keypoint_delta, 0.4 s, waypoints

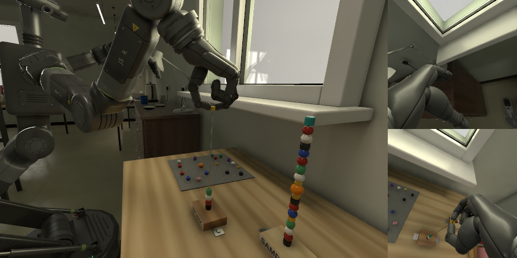R 42 54 361, -2 99 14, 99 0 11, 1, tips 18 34 106, 19 56 108, 7 44 66, -10 41 59, -22 41 54. L -248 -47 1021, 0 100 0, -74 0 -67, 96, tips 15 12 123, 21 -106 124, 4 -106 125, -13 -107 122, -28 -104 102. Camera 315, 0 25 97, 100 -2 0

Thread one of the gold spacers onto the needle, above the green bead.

R499502500505500501496500500t500503499i500497499m500500500r500500501l500500500 L500500500500500500500500500
